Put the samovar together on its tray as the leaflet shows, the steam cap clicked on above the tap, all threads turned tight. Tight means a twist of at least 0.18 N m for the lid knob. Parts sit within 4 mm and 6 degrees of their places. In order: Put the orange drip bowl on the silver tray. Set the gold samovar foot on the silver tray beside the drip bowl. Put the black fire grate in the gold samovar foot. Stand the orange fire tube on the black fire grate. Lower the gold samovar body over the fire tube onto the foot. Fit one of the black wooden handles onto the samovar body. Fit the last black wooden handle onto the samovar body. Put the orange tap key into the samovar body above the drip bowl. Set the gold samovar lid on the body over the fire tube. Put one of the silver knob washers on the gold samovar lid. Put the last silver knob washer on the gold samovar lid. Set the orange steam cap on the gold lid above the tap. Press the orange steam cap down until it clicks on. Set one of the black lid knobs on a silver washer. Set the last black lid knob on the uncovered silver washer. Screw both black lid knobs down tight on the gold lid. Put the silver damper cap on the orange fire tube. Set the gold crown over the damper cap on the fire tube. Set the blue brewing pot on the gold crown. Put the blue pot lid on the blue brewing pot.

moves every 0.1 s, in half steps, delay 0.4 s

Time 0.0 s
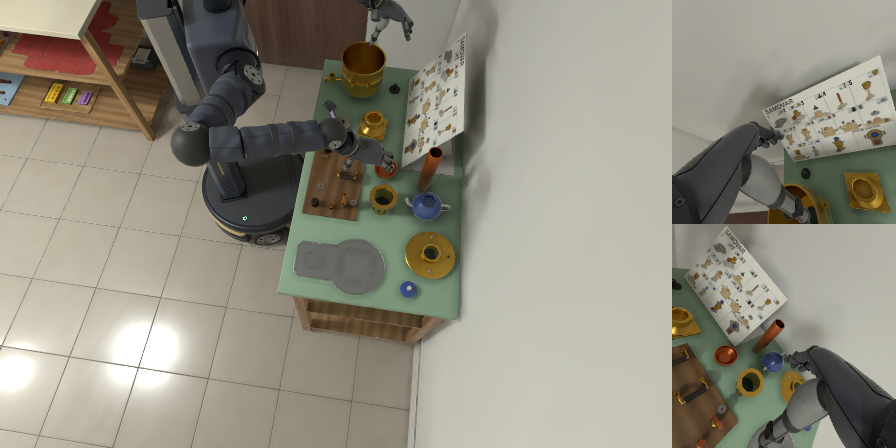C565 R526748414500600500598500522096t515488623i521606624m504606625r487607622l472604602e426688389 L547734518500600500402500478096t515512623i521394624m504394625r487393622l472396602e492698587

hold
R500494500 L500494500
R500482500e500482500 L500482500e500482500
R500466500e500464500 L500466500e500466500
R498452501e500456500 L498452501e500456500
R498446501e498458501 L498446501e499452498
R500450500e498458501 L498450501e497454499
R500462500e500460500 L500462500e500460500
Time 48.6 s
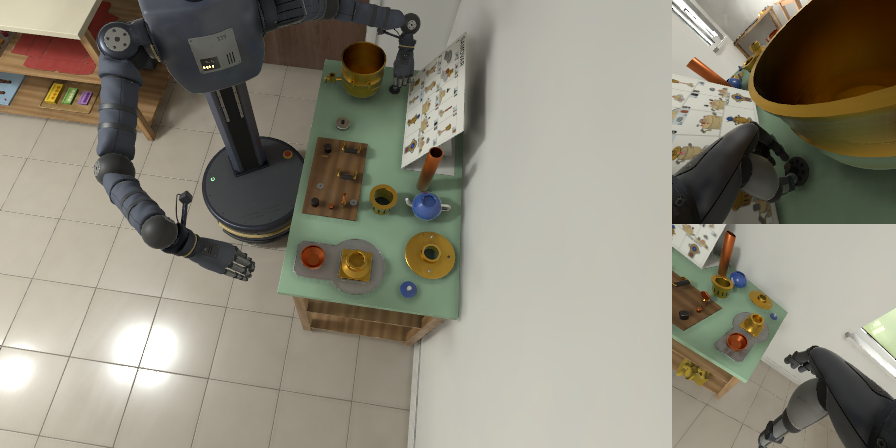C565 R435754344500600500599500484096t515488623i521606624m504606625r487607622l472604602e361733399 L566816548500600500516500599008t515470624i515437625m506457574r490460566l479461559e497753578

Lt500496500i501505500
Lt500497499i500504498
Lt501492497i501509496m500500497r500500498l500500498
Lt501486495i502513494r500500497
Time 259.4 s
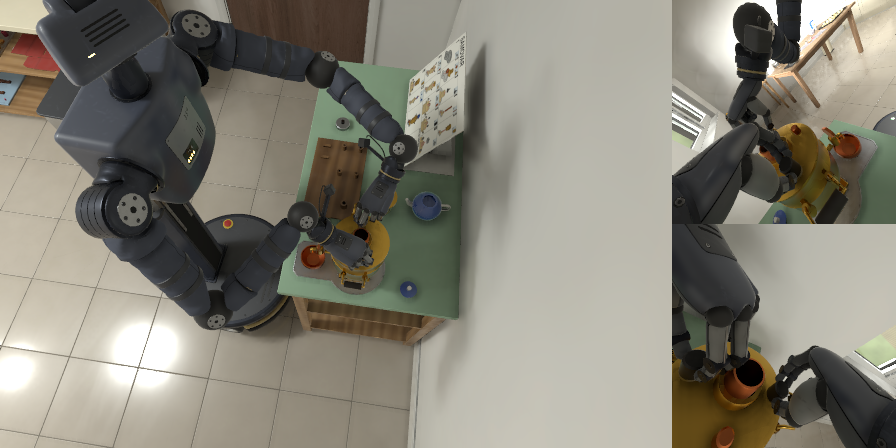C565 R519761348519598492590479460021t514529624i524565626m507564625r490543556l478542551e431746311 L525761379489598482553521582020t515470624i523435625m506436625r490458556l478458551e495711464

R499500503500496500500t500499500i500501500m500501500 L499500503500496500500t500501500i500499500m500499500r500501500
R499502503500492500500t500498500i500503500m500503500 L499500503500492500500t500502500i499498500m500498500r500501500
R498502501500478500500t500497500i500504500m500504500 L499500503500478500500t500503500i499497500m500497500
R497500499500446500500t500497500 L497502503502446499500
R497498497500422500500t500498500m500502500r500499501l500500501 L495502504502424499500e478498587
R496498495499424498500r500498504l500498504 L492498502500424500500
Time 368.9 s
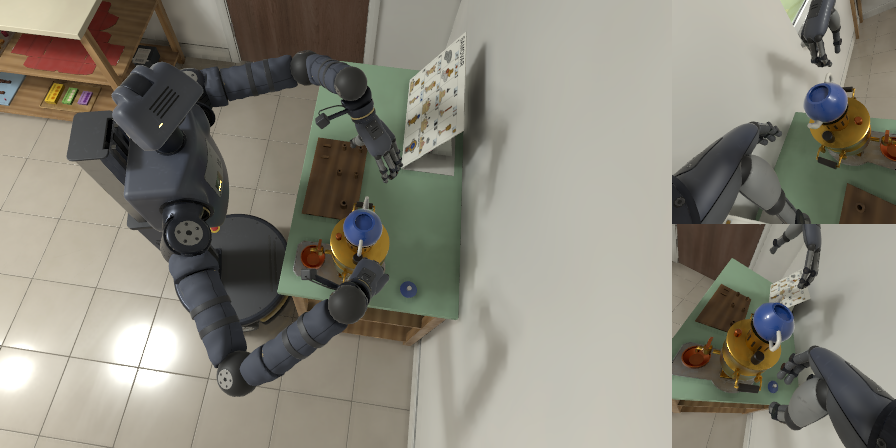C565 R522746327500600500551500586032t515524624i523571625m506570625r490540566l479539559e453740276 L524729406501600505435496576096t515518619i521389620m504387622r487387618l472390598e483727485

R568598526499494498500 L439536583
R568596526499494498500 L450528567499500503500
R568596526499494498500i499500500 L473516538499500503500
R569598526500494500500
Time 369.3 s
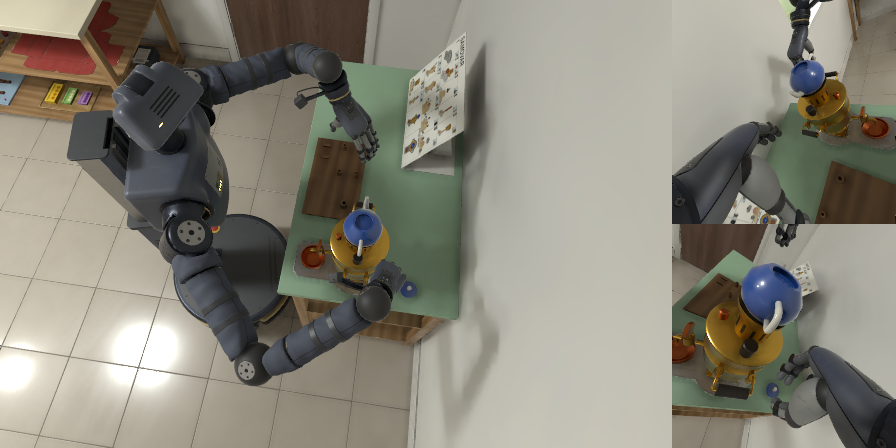C565 R536766333500600500547500588027t515527624i524569625m506569625r490540566l478539559e462749283 L510737427501600501434500575096t515518619i521389620m504387622r487387618l472390598e471739507

R571596523500496500500 L500500500
R564594523499496498500
R544580517499496498500e531514551
R525564511
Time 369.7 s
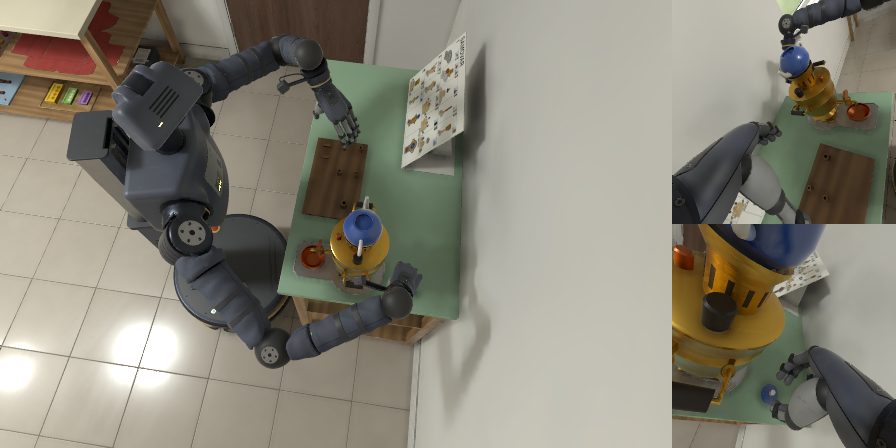C565 R551787338500600500543500590029t515525624i524569625m507569626r490540566l478539560e472757295 L502742439501600500434500575096t515518619i521389620m504387622r487387618l472390598e464743516

R511536503
R503514501499500498500
R502502499
hold
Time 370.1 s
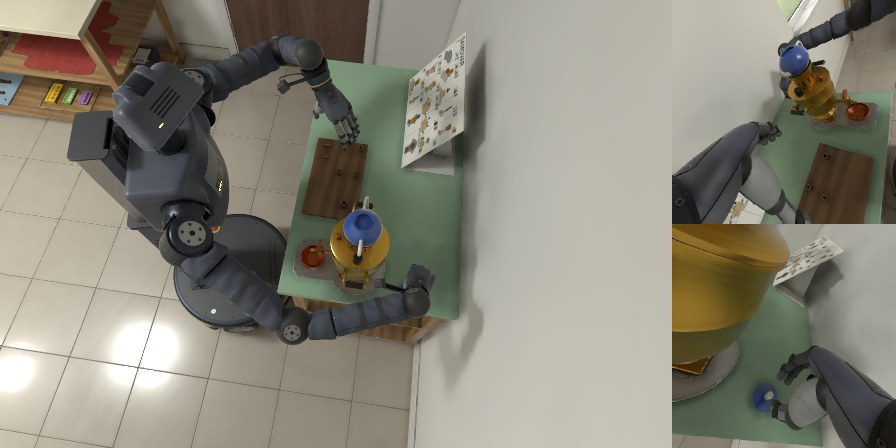C565 R562806342499600500540500592029t515525624i523569625m507569626r490540566l478539560e479761307 L502743439500600500434500575096t515518619i521389620m504387622r487387618l472390598e464743516

hold
hold
hold
R499518498
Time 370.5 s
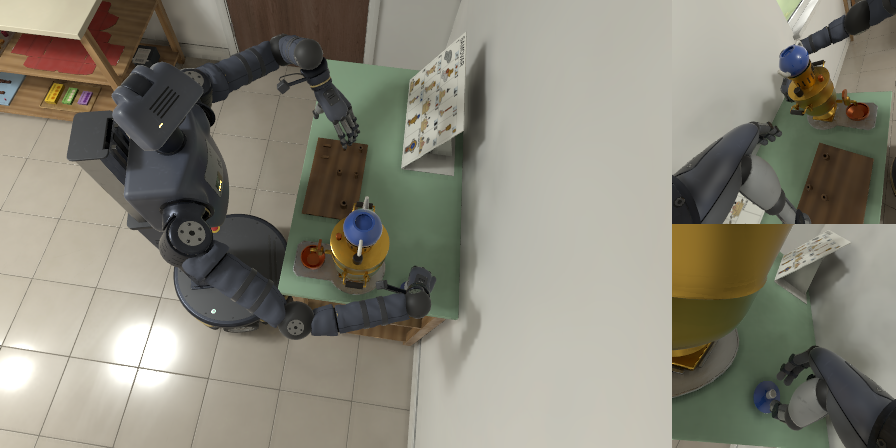C565 R563809343500600500540500592029t515525624i523569625m507569626r490540566l478539560e479761307 L502742438500600500434500575096t515518619i521389620m504387622r487387618l472390598e464743516

R499534498
R500536500
R500526500
R498514501
hold
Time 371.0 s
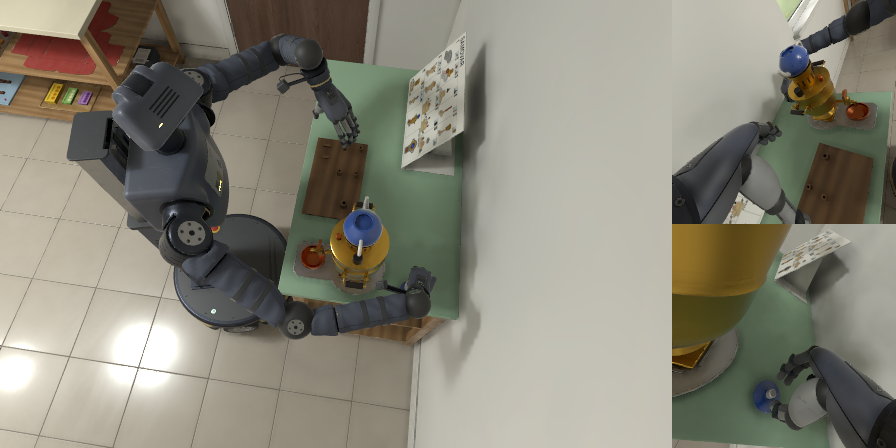C565 R563812343500600500540500592029t515525624i523569625m507569626r490540566l478539560e479763308 L502742438500600500434500575096t515518619i521389620m504387622r487387618l472390598e464743516

hold
hold
Rt500503500i500496500m500495499
Rt500504500m500494499
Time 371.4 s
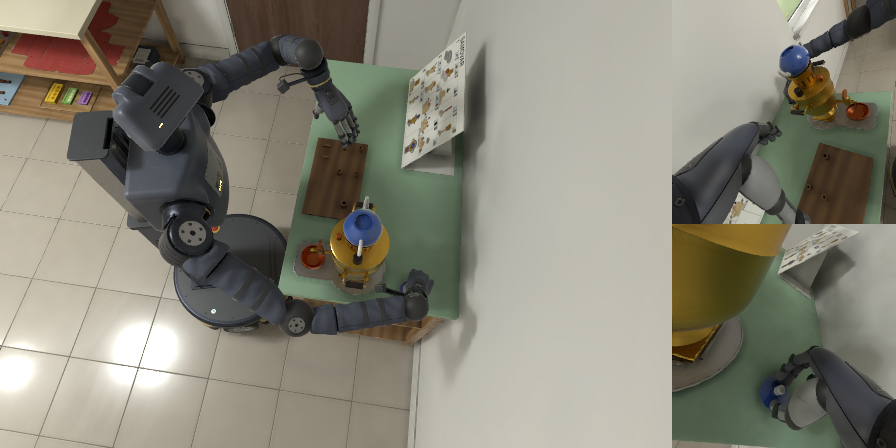C565 R563817343500600500540500592029t515525624i523569625m507569626r490540566l478539560e479764309 L502742438500600500434500575096t515518619i521389620m504387622r487387618l472390598e464743516

Ri500495500
Rt500503500i500495500m500495500
Rt500503500i500495500m500496500
Ri500495500m500496500
Rt500503500i500495500m500496500
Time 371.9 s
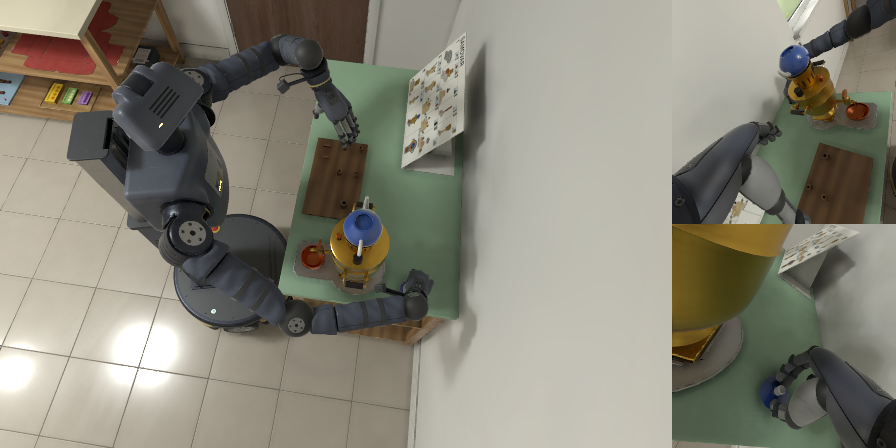C565 R563817343500600500540500592023t515527624i523566625m507564625r490540566l478539560e479764309 L502742438500600500434500575096t515518619i521389620m504387622r487387618l472390598e464743516

Rt500503500i500495500m500496500
Rt500504500i500495500m500496500
Ri500495500m500495500
Rt499499500i500494500m500495500
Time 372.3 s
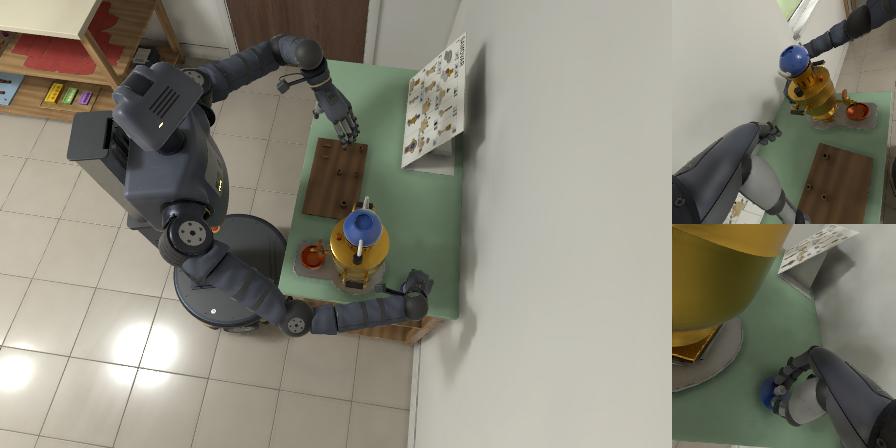C565 R563817343500600500540500592014t515530624i523560625m507560625r490540566l478539560e479764309 L502742438500600500434500575096t515518619i521389620m504387622r487387618l472390598e464743516

Rt500503499i500498499m500499499
Rt500509497i499497498m499498498r500500498l501500498
Rt501515495i499497497m499497497r500500497
R500494500t501514496l501500497
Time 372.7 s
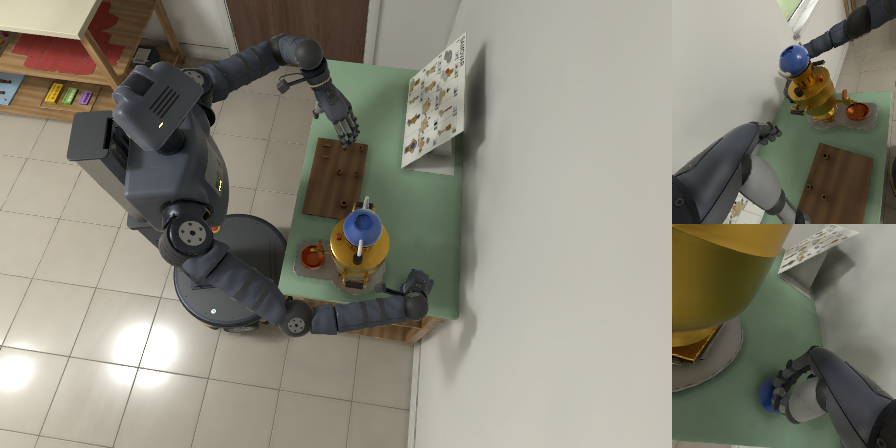C565 R563816343500600500540500592008t516533624i524556626m507556625r490540566l478539560e479764309 L502742438500600500434500575096t515518619i521389620m504387622r487387618l472390598e464743516

R499462503500502500500t501512497i499495498m500494498r500500497l501500497
R495426504500504500500t501510497m500494497r500500497
R489396506500510500500i498494498m500493497r500500497l501500498
R483380506500514500500r500500497l500500498e489464459
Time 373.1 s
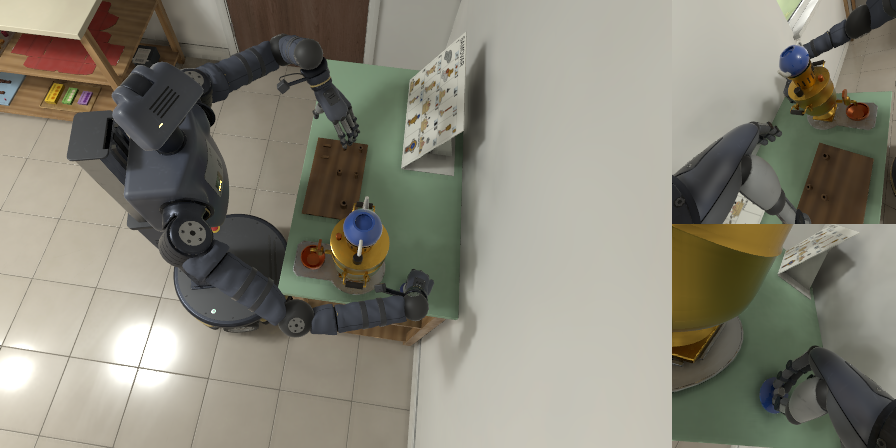C565 R563817343500600500540500592005t515535623i524554625m506556625r490540564l479539558e479764309 L502742438500600500434500575096t515518619i521389620m504387622r487387618l472390598e464743516

R482370508500516500500e492454463
R482372508500516500500r500501497l500500498e500454473
R482374510501514502500e503454482
R482374510501514502500
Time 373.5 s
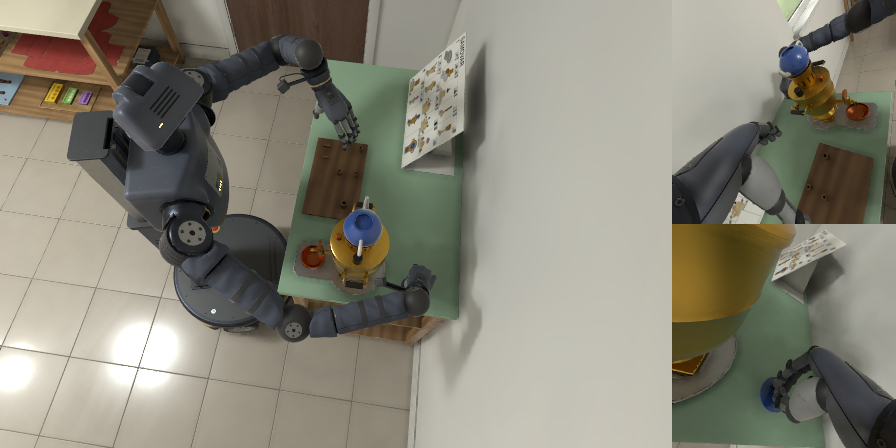C565 R562803343500600500544500590005t516535624i524554625m506556625r490540561l479539555e478760305 L502743438500600500434500575096t515518619i521389620m504387622r487387618l472390598e464743516

R484372509500516500500r499501498l500501499
R484372507500516500500
R482372508500516500500
R482374510500514500500r500502499l500501499
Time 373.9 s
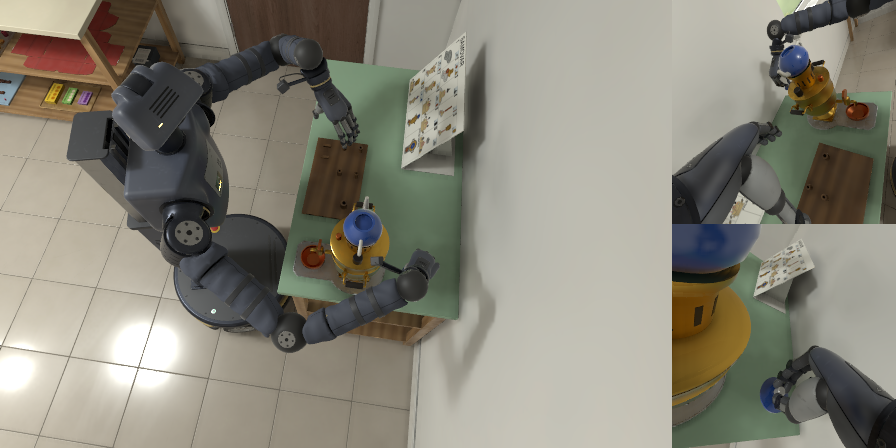C565 R558771345500600500555500584005t516535624i523554625m506555625r490540558l479539553e478748298 L502743438500600500434500575096t515518619i521389620m504387622r487387618l472390598e464743516

R478376511501514502500
R471382516501516502500
R442412527500518500500e496454493
R409446544500518500500e485482480
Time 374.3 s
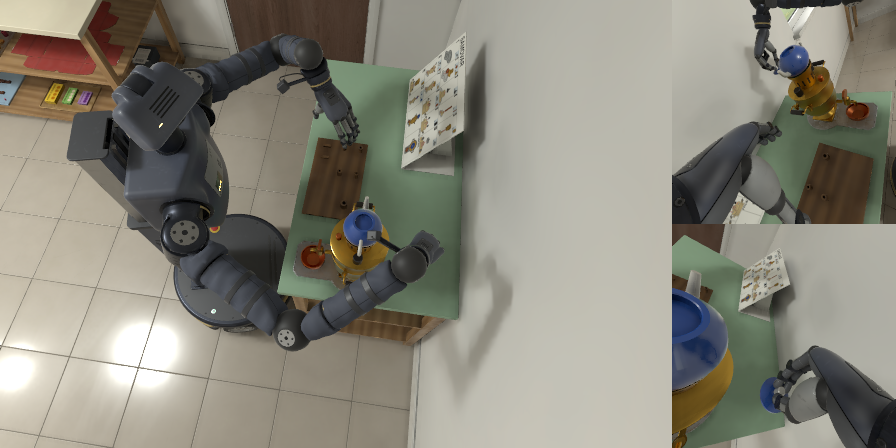C565 R555747347500600500564500577005t516535624i523554625m506555625r490541557l478540552e480739298 L502742438500600500434500575096t515518619i521389620m504387622r487387618l472390598e464743516

R390476551500516500500e481502475
R391496552500514500500e485506480
R417516542501510502500
R446528528501508502500
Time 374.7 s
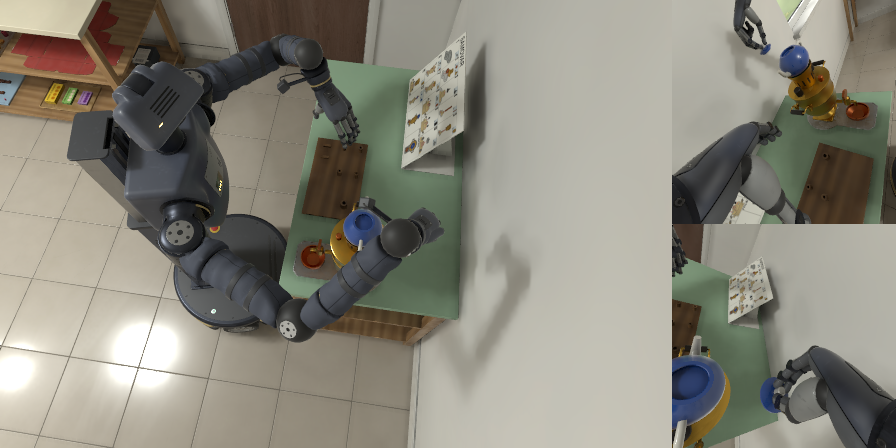C565 R547723351500600500572500569005t516535624i523554625m506555625r490543556l478541551e482727300 L502743439500600500434500575096t515518619i521389620m504387622r487387618l472390598e464743516

R473522515
R491510505
R498502501
hold
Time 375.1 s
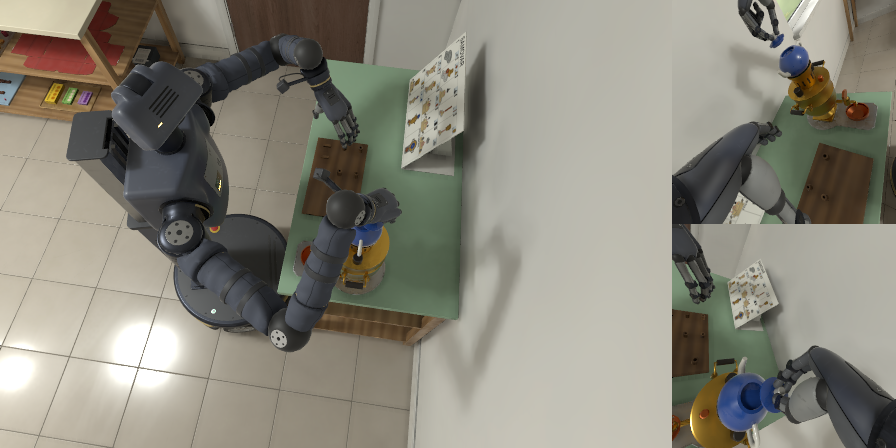C565 R524722362501600500580500560005t516535624i523554625m506555625r490543556l478541551e478729295 L501742439500600500434500575096t515518619i521389620m504387622r487387618l472390598e464743516

hold
hold
hold
R501504502501500497500
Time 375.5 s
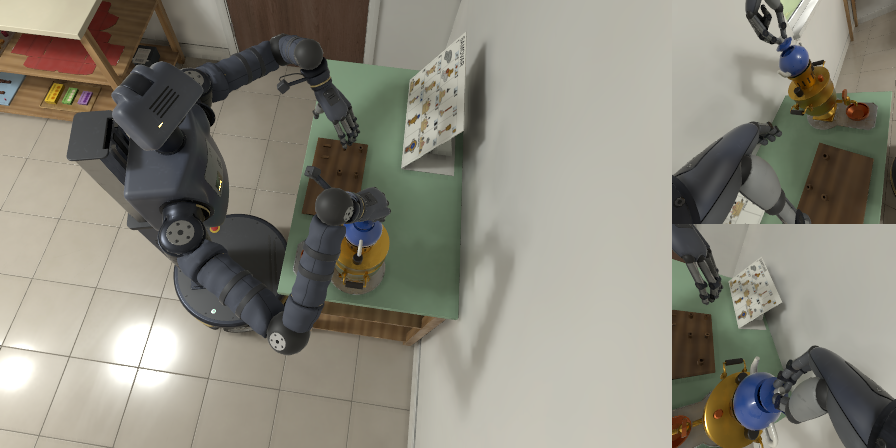C565 R522724363500600500581500559005t516535624i523554625m506555625r490543556l478541551e478729295 L502742438500600500434500575096t515518619i521389620m504387622r487387618l472390598e464743516

R499508503502500493500
R498514501
R498522501
R500522500t499510497l500501500
R500516500
R500508500
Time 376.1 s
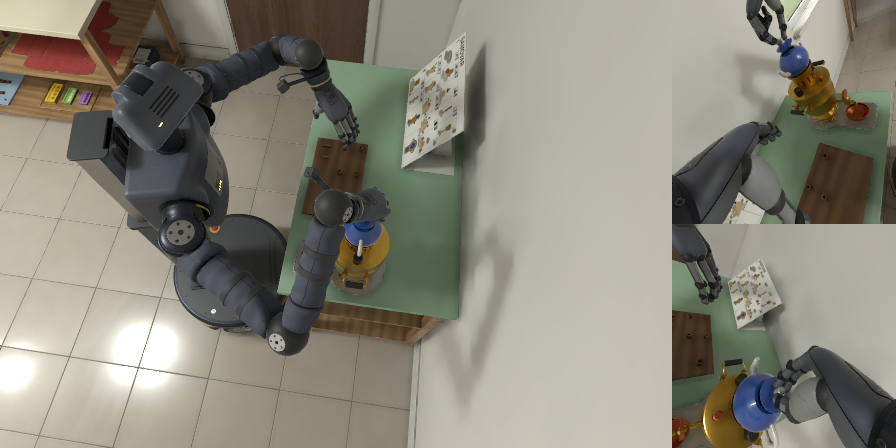C565 R522725364503600501581497559005t516535624i523554625m506555625r490543556l478541551e477731293 L502742438500600500434500575096t515518619i521389620m504387622r487387618l472390598e464743516

hold
hold
hold
Rt500508498i500497499m500495498
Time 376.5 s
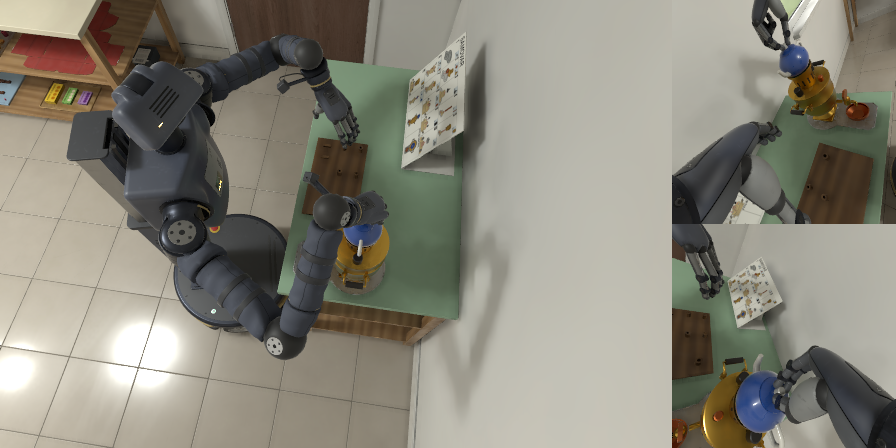C565 R522729363503600501581497559005t515535624i523554625m506555625r490543556l478542551e476733292 L502742438500600500434500575096t515518619i521389620m504387622r487387618l472390598e464743516

Rt500503499i500499499m500498499
Rt500499500i500501500m500501500
Rt500498500i500502500m500502500
Rt500497500i500503500m500503500
Rt500496500i500505500m500504500
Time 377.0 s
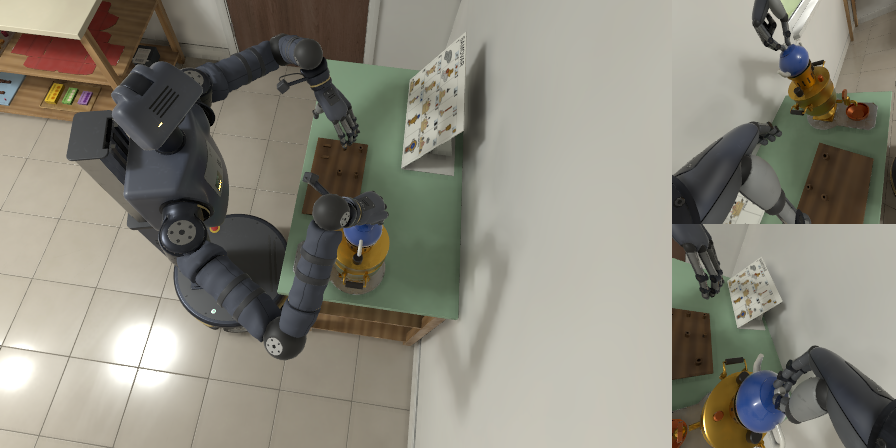C565 R522729363503600501581497559005t515534624i524554625m506556625r490543556l478542551e476733292 L502742438500600500434500575096t515518619i521389620m504387622r487387618l472390598e464743516

Rt500492500i501512500m500511500r500498504l501498502
Rt500495500i500510500m500512500r500499504l500499503
Rr500498507l500499504
Rm500502500l500499503
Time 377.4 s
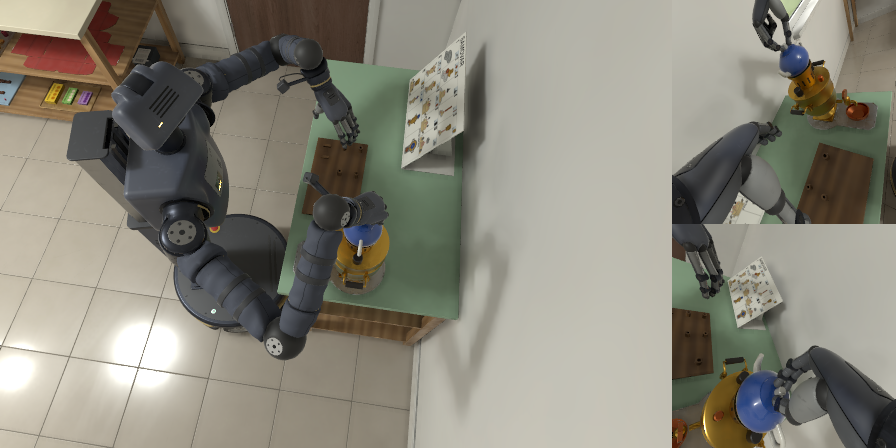C565 R522730363503600501580497559012t515531624i524557625m506558625r490543556l478542551e476733292 L502743438500600500434500575096t515518619i521389620m504387622r487387618l472390598e464743516

Ri500500501m500498501r500500504l501497504
Rr500500502l501498503
R500494500r500500502l501499503
R497468499
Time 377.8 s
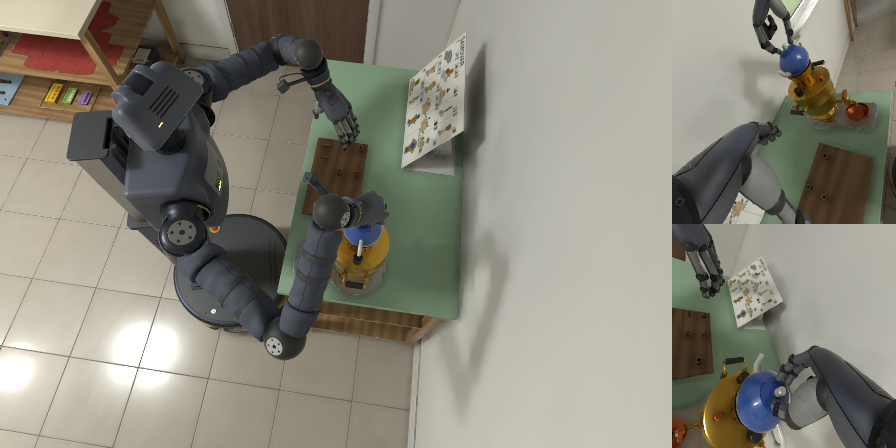C565 R522730363503600501580497559027t515526624i524567625m506570625r490541562l478540555e476733292 L502742438500600500434500575096t515518619i521389620m504387622r487387618l472390598e464743516

R492440496r500500502
R479420486l500501501e504450505
R462416473e486438488
R441428456e461444464
